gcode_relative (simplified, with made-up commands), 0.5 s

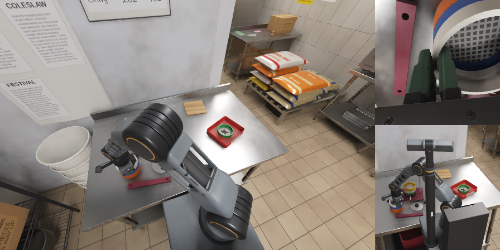R 379 323 91, 0 0 -100, 96 29 0, 8. Base. Head -18 48. Camera 15 142 747, 63 -21 -75, -31 -95 0

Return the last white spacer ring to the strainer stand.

G91 G1 X3.2 Y-2.9 Z25.1 A0.0 B0.1 C-1.0 S0.0
